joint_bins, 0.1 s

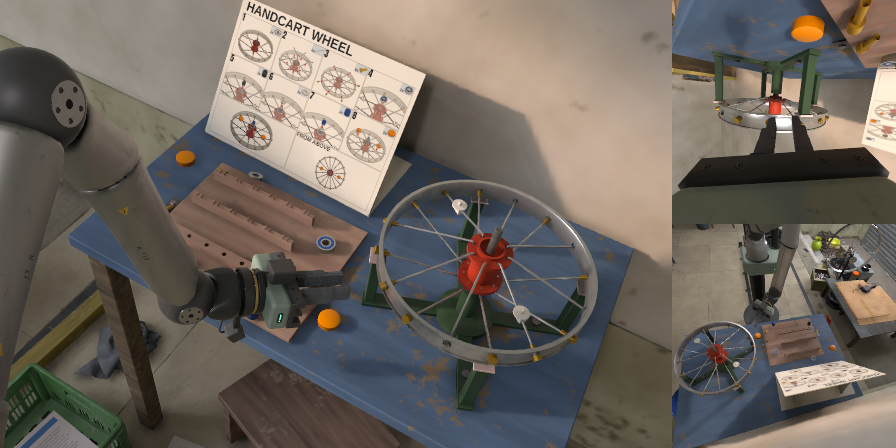R joints -24 54 -20 124 55 -63 -4, 583 -114 115, 70 -68 -20, 66 73 -18, 22. Torso joints 549. Camera 37 -334 916, 61 26 -75, 48 -87 9

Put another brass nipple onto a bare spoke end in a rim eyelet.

122 127 121 128 129 141 91 50 128
